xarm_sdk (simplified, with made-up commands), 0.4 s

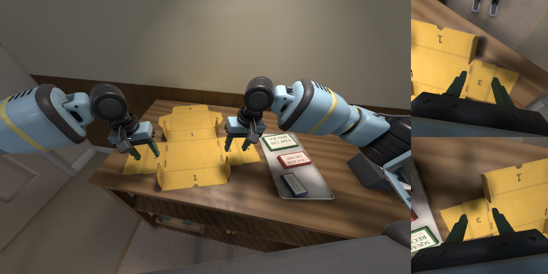R 500 -155 103, 1 12 -99, -1 99 12, 56. L 505 156 103, -1 -12 -99, 0 99 -12, 57. Base. Head -7 46. Camera 198 -9 482, 69 -8 -72, -12 -99 0
right.set_servo_cartesian([499.7, -155.3, 102.8, 172.9, 0.4, -179.4])
right.set_gripper_position(433)
left.set_servo_cartesian([504.8, 155.9, 102.7, -172.9, -0.4, 179.8])
left.set_gripper_position(438)
base.move(0.0, 0.0, 0.0)
head.move(-6.8, 45.8)

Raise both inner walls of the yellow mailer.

right.set_servo_cartesian([551.2, -238.6, 57.6, 175.7, 0.8, -179.3])
right.set_gripper_position(481)
left.set_servo_cartesian([555.5, 238.0, 57.5, -175.2, -0.3, 179.7])
left.set_gripper_position(474)
